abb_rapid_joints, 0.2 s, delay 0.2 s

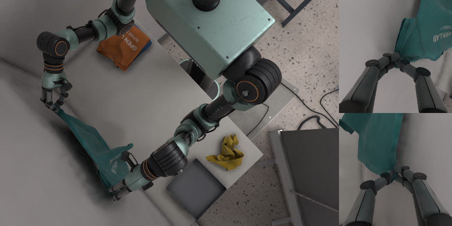R joints 15 12 121 34 -84 4, 593 -186 448, 67 42 -61, 67 0 74, 0, tips 0 -9 146, 12 4 148, -12 3 146. L joints 26 -3 133 5 -100 -1, 590 187 573, 84 -14 -53, -53 0 -85, 0, tips 0 7 145, 12 0 146, -12 -6 147. Torso joints 941. Base. Camera 362 179 1322, -7 -7 -99, -74 67 0
T_ROB_R: MoveAbsJ [14.7,11.6,120.7,34.3,-84.5,3.5], vmax, fine, tool0;
T_ROB_R: g_MoveTo 0.0;
T_ROB_R: Set_thumb [0.0,-8.6,145.9];
T_ROB_R: Set_index [11.5,3.5,147.9];
T_ROB_R: Set_middle [-11.5,3.4,146.0];
T_ROB_L: MoveAbsJ [25.6,-3.4,133.0,5.3,-100.3,-0.5], vmax, fine, tool0;
T_ROB_L: g_MoveTo 0.0;
T_ROB_L: Set_thumb [0.0,7.0,145.4];
T_ROB_L: Set_index [11.5,0.4,146.2];
T_ROB_L: Set_middle [-11.5,-6.0,147.0];
Set_torso [940.8];
Set_base [0.0,0.0,0.0];

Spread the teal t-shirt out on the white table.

T_ROB_R: MoveAbsJ [14.9,11.1,120.6,33.9,-84.7,3.2], vmax, fine, tool0;
T_ROB_R: g_MoveTo 0.5;
T_ROB_R: Set_thumb [0.0,7.4,138.0];
T_ROB_R: Set_index [11.5,-10.5,140.9];
T_ROB_R: Set_middle [-11.5,-5.7,141.9];
T_ROB_L: MoveAbsJ [24.0,0.7,132.3,12.8,-97.9,2.4], vmax, fine, tool0;
T_ROB_L: Set_thumb [0.0,-11.0,135.4];
T_ROB_L: Set_index [11.5,13.4,139.2];
T_ROB_L: Set_middle [-11.5,9.0,139.0];
Set_base [-0.2,0.0,0.0];
